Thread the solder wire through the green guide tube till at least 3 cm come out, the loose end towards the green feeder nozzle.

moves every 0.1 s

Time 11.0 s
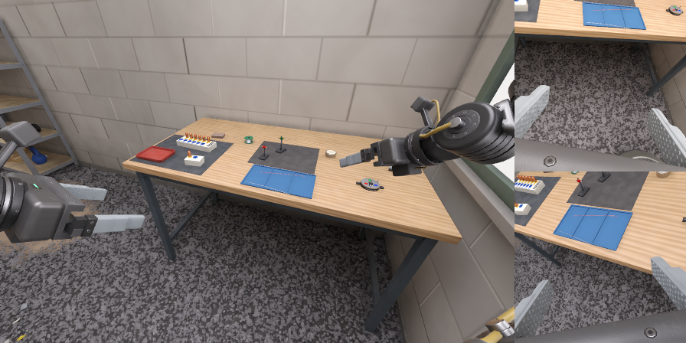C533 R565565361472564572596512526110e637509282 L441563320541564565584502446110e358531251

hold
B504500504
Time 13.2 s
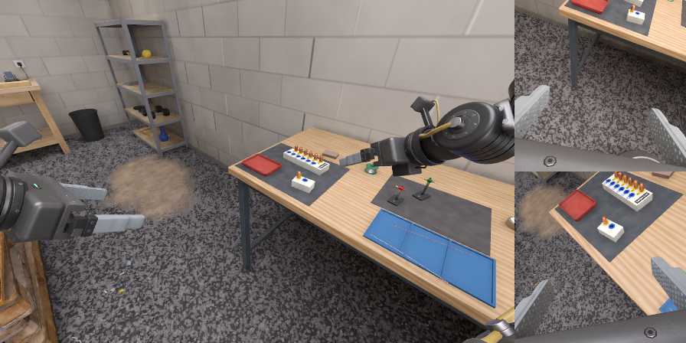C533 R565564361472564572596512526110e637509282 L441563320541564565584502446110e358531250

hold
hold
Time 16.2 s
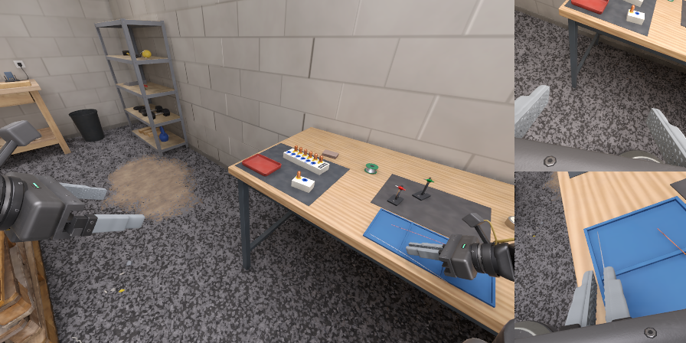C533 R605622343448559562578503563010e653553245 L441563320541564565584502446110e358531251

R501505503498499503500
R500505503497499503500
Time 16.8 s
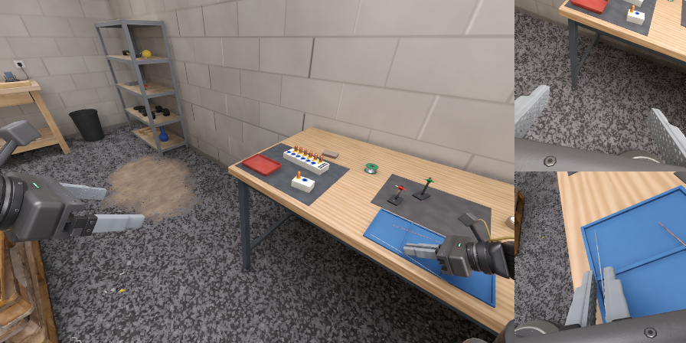C533 R605626345443558558576511564010e654554249 L441563320541564565584502446110e358531251

R499505502499500501500
R499505502
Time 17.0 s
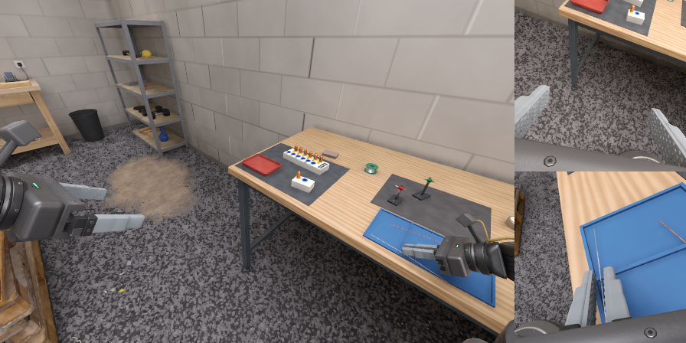C533 R605627346443559558576512563010e654555250 L441563320541564565584502446110e358531251

R499504502
R499504501
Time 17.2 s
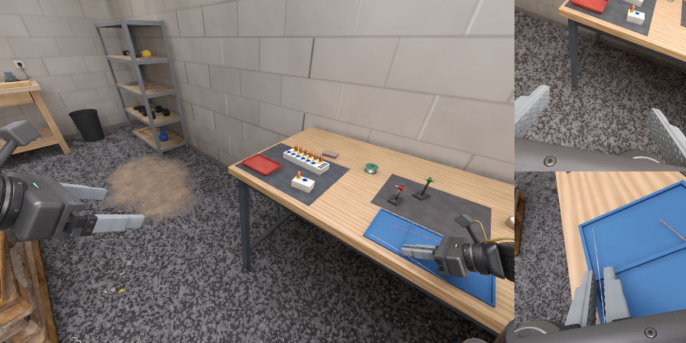C533 R605628346443559558576512563010e654555251 L441563320541564565584502446110e358531251

R499503501
R499502500
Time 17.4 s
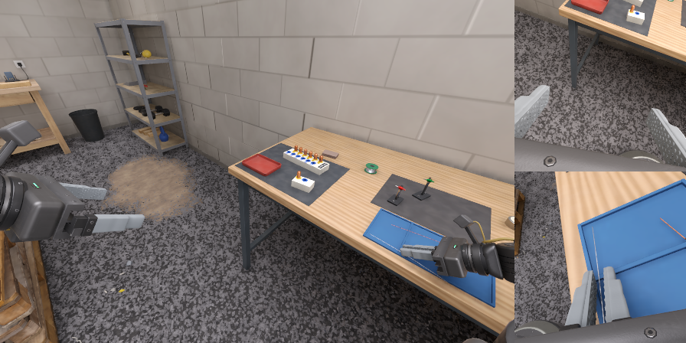C533 R605628346443559558576512563010e654555251 L441563320541564565584502446110e358531251

R499502500
R499503500
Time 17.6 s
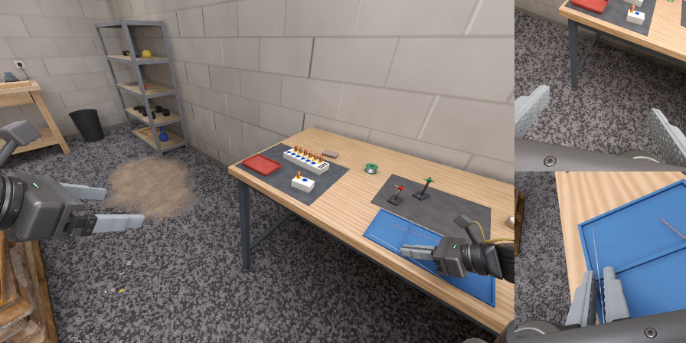C533 R604628346443558558576512563010e654555252 L441563320541564565584502446110e358531251

R500500500
hold
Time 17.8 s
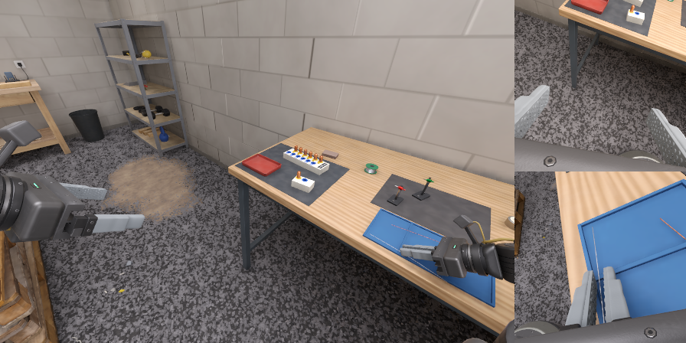C533 R605628346443558558576512563010e654555251 L441563320541564565584502446110e358531251

hold
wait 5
R500500501
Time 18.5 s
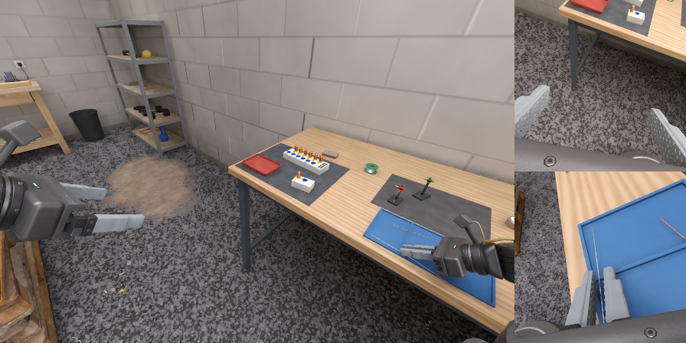C533 R605628346443559558576512563010e654555251 L441563320541564565584502446110e358531251

R502500501
R503500502
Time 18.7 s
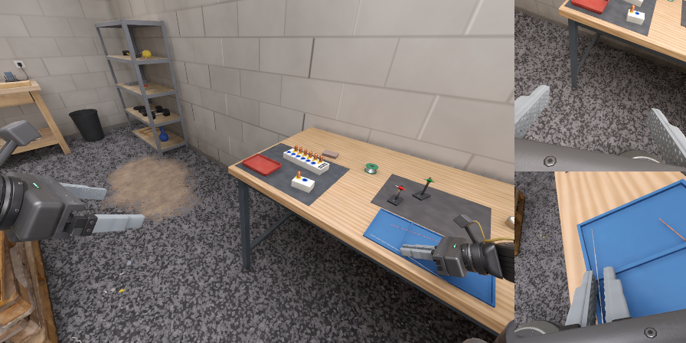C533 R605628346443559558576512563010e654555252 L441563320541564565584502446110e358531251

R503500503
R503500503
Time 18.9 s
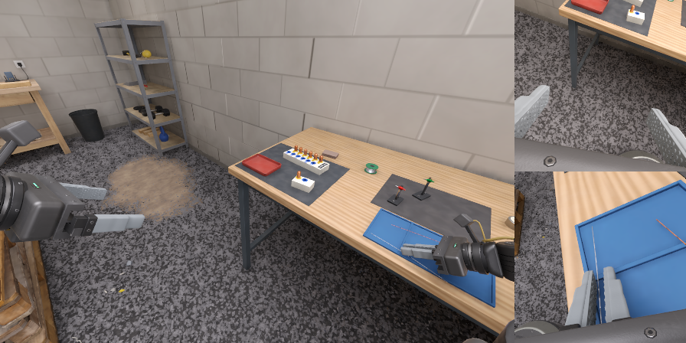C533 R605628347443559558576512564010e654555252 L441563320541564565584502446110e358531251

R503500503
R503500502
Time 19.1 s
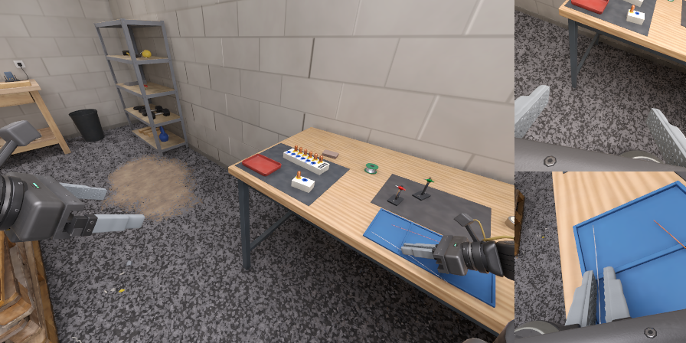C533 R606628347443559558576512564010e654555252 L441563320541564565584502446110e358531251

hold
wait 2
R500500500501500499500
